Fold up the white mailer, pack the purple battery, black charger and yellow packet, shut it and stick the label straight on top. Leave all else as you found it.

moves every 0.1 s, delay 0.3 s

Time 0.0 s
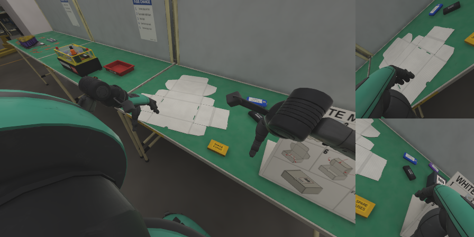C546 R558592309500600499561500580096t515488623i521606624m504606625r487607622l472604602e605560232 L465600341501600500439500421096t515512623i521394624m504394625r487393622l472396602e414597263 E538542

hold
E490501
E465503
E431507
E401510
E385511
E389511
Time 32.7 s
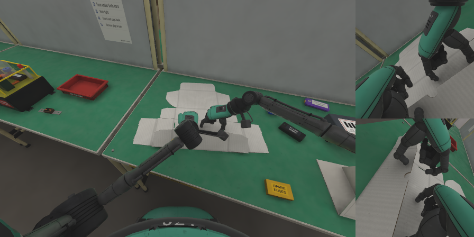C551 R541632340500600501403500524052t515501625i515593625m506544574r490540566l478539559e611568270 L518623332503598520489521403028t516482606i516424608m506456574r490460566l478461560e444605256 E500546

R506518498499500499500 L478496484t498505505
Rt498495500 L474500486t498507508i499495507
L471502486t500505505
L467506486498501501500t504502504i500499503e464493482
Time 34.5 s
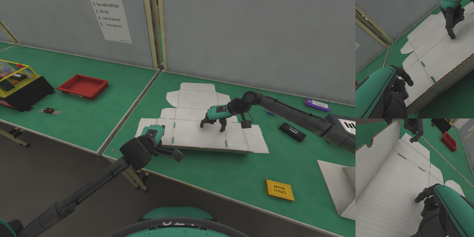C551 R541632340500600501403500524053t515501625i515593625m506544574r490540566l478539559e611568270 L486626317503599515485516402041t515491616i515416617m506456574r490460566l478461560e412600238 E500546

hold
L499499513499505499500
Rt498496499 L497497523498510497500
L500496524497514496500
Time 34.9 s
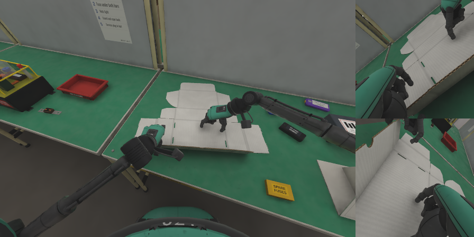C551 R541632340500600501403499524053t515500624i515593625m506544574r490540566l478539559e611568270 L487626317503599515485516402041t515491616i515416617m506456574r490460566l478461560e412600238 E500546

L505496520496516495500
L509496517495517495500t500499500
L511497515494517495500
L512498513494517495500
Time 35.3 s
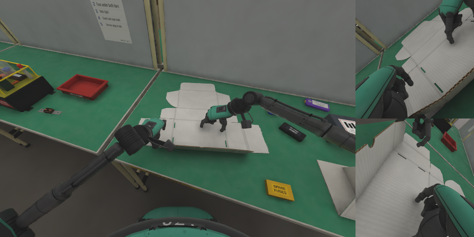C551 R541632340499600501403499524053t515501624i515593625m506544574r490540566l478539559e611568270 L487625324509599512471514405041t515492616i515416617m506456574r490460566l478461560e409597243 E500546

Rt499496500 L513499512493516496500
Ri500496501 L514499511493516496500t499498499
L515499510494517497500
L516500509495517497500
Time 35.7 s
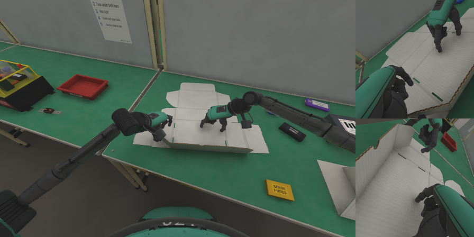C551 R541633340499600501403499524053t515501624i515593625m506544574r490540566l478539559e611568270 L491624329517598501449510415041t515492616i515416617m506456574r490460566l478461560e407593252 E500546

L518501507496518497500t500498500
L518501505496518497500
Rt498497500 L519501503497518498500
L520501502499518497500t500499500
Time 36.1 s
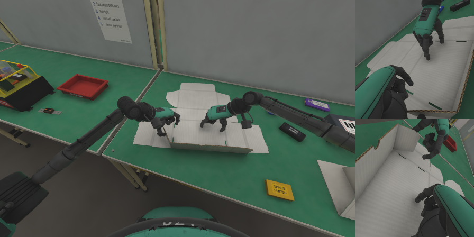C551 R541632340499600501403499524053t515501624i515593625m506544574r490540566l478539559e611568270 L497623331520597488429506429040t515491616i515416617m506456574r490460566l478461560e410591261 E500546

L520501500500518496500
L519502498501517496500
L519503495501517496500
L520503492501517495500
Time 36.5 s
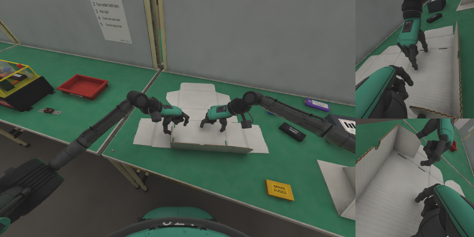C551 R541632340500600501403499524052t515501624i515593625m506544574r490540566l478539559e611568270 L505623331520596481413508451040t515490616i515416617m506456574r490460566l478461560e417590269 E500546

L520504490502517495500t501500500
L519505486502517495500
L517506484502516495500
L514506484502513496500
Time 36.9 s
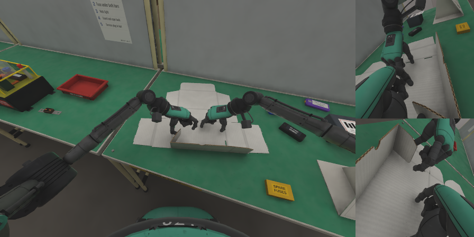C551 R541632340500600501403499524052t515501624i515593625m506544574r490540566l478539559e611568270 L513624328521595478405515474040t515490616i515416617m506456574r490460566l478461560e423590273 E500546

L509506488501509498500
L505504493500504499500
L501503501500501500500
Rt499497499 L490505517503498502500t500501500
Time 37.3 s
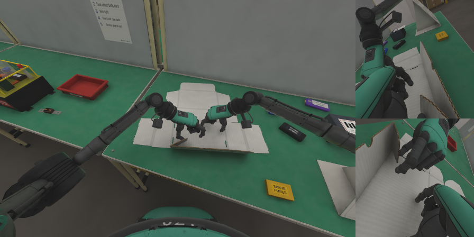C551 R541632340500600501403499524052t515501624i515593625m506544574r490540566l478539559e611568270 L519625321522595477403522496040t515491616i515416617m506456574r490460566l478461560e428591274 E500546

L479507531507495504500t500499497i500502497
R506518499 L472508536509494505500t500495500i501505500
Rt499497500i500495501 L470507535510494505500t501487499i502512498m500500497r500500497l501500498
L470505534510494504500t502478496i503520495
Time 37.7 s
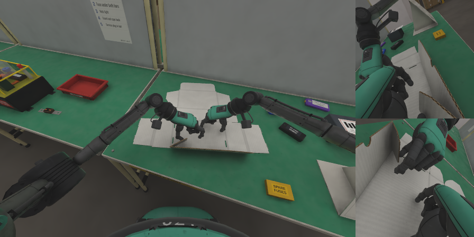C551 R541632340500600501403499524053t515501624i515593625m506544574r490540566l478539559e611568270 L516627324521596480402521497040t515491616i515416617m506456574r490460566l478461559e428591274 E500546

Rt499498500 L470504534508495502500t502478494i503521493m500500497r500500497l501499497
Ri500495500 L472504537505497500500t500506494i499493494m500500502r500500502l500500502
L473502540503498498500t500510496i499490496m500500503r500500502l500500502
L475501541503499497500t499513497i498487498
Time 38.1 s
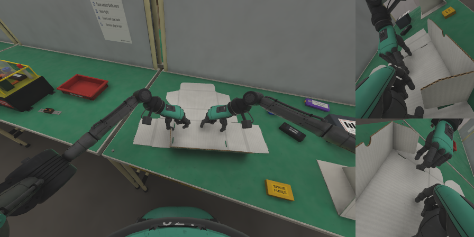C551 R541632340499600501403499524053t515501624i515593626m506544574r490540566l478539559e611568270 L503629338516599496402516491016t516475613i517432613m506456571r490460563l479461558e423589274 E500546

Rt500499501 L476502541502500497500r500500501
Ri500494501 L479507542501500498500
L484512540501499499500t500501499
L492516526
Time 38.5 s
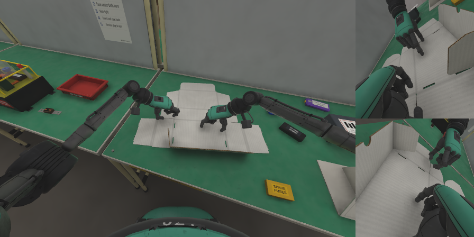C551 R541633340499600501403499524053t516501624i515593625m506544574r490540566l478539559e611568270 L492630354519598501402519489026t516481608i516425608m506456574r490460565l479461559e424585278 E500546

L499517510
Ri499494501 L501512503
Rt500499500
L501503502
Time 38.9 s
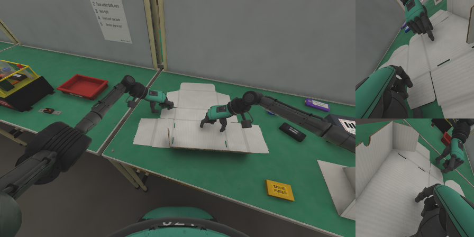C551 R541632340500600501403500524052t516501624i516593625m506544574r490540566l478539559e611568270 L486635367521598502403521489028t516482606i516424608m506456574r490460566l479461559e433578287 E500546

Rt500499500
hold
L501505502
L501507502
L501508502
Ri499493500
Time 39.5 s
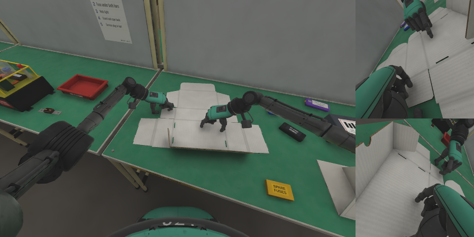C551 R541632340500600501403499524052t516501624i515593625m506544574r490540566l478539559e611568270 L486637367520598503403521489027t516482606i516424608m506456574r490460566l479461559e434578288 E500546

Lt499501501
hold
Ri500493501 L502507501
L506506501
L511505501
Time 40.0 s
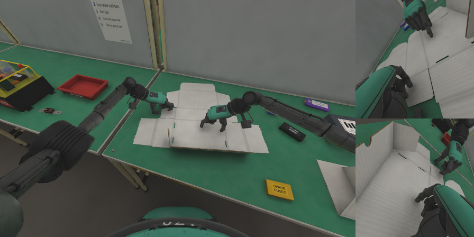C551 R541633341500600501403500524053t515501624i514593625m506544574r490540566l478539559e611568270 L486637368520598503403520489027t517482606i516424608m506456574r490460566l479461559e435578289 E500546

Rt501499500 L514504501499501499500
L512504501
Ri500493501 L508503501
L506503500
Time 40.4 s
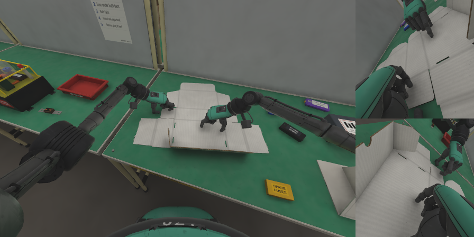C551 R541632340500600501403500524053t515501624i515593625m506544574r490540566l478539559e611568270 L487636368520598503403520489028t516483607i516424608m506456574r490460566l479461559e435578289 E500546

Rt501500501 Lt500498500
Lt500497499
Ri500494501
Lt501497499
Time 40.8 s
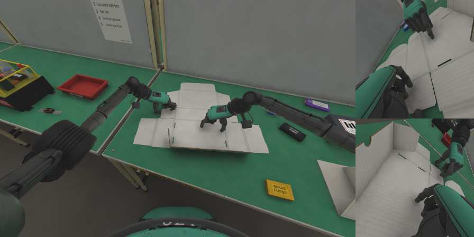C551 R541632340499600501403499524053t515500624i515593625m506544574r490540566l478539559e611568270 L489636367520598503403520489029t515484607i516424608m506456574r490460566l479461559e437578289 E500546

Rt501500500 L506502501t501497499
L507500501t501496499
L508496501
L513485500t502496498
L520475500t502495498e493498500
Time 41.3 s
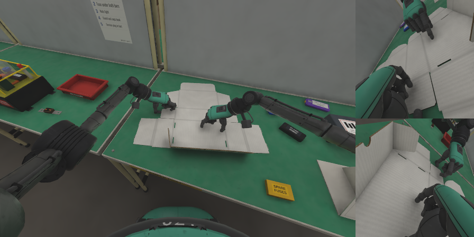C551 R541632340500600501403499524052t516501625i515592626m506544574r490540566l478539559e611568270 L489636367520598503403520489029t515484607i516424608m506456574r490460566l479461559e436578289 E500546

L527472499t502494497
L533476498
Ri500496501 L540485498499500500500
Rt501502500 L544497498499500501500t502495498
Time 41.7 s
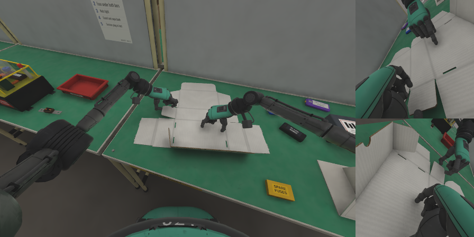C551 R542632340499600501403499524053t516499624i515591626m506544574r490540566l478539559e612568270 L492628367520598503403520489030t515485608i516424608m506456574r490460566l479461559e435577289 E500546

Rt501502500i501497500 L543511498498500502500
L537520499498500504500t502502501
L531524500498500504500t501507503
L529518500500500503500t500505502
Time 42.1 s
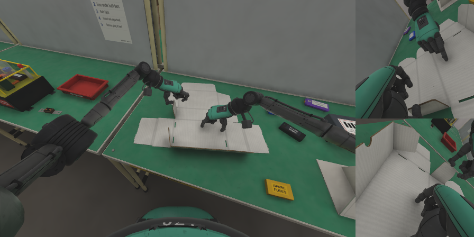C551 R541632341499600502403499524052t515501624i514593626m506544574r490540566l478539559e611568271 L506619367519598503402519490020t516475603i516424608m506456574r490460566l479461559e437575291 E500546

L525522500500500504500t499504502
L522524500500500504500t499503501
L514518501t499502501
L504507502e501497501
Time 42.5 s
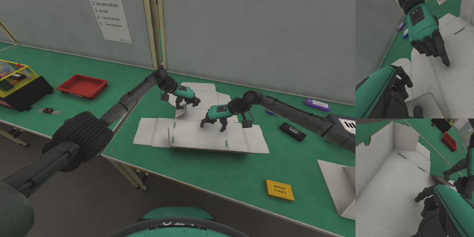C551 R541632340500600501403499524053t517501624i516593625m506544574r490540566l478539559e611568270 L518627365513599502401513489026t517481606i516424608m506456574r490460566l479461559e448574292 E500546

L486488501500499497500e473504500
Ri499494501 L471474496500500495500e450511494
L461475485500500495500e442519485
Rt499501501 L458483476500500495500e443522477
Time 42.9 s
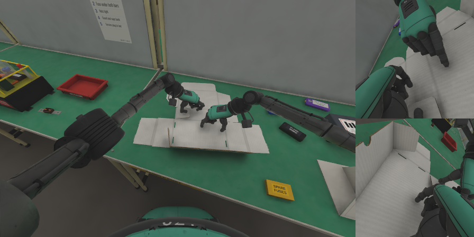C551 R541632340500600501403499524053t516501624i516593625m506544574r490540566l478539559e611568270 L521632365510599502401511489028t516483607i516424608m506456574r490460566l479461559e455572293 E500546

L458489470500500496500t500499500
L459493468499501497500
L457499473
L453504480499500499500
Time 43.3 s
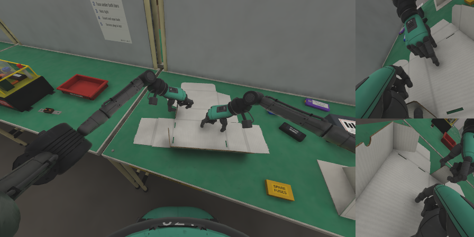C551 R541632340499600501403499524053t516500624i515592625m506544574r490540566l478539559e611568270 L506622357518598503402518489028t516483607i516424608m506456574r490460566l479461559e433579287 E500546

L451507485
Rt500502500i500496501 L450509488
L449510490
L451512490
